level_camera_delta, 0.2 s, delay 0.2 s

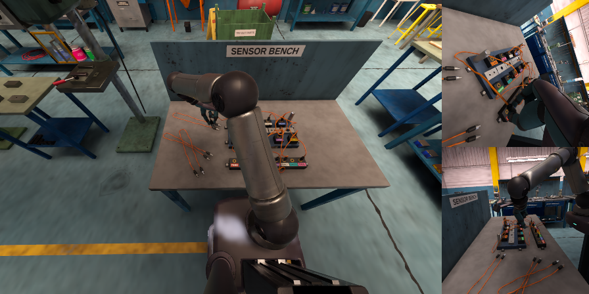R -44 546 497, 10 94 -33, 96 0 29, 3, tips 16 34 124, 16 59 126, 6 45 64, -10 42 57, -21 42 52. Base. Head 0 57. Camera 763, 0 84 54, 100 0 0

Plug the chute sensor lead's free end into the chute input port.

R500501502500500500497t501508498i501493498m500500500r500499499l500500500 B483499500
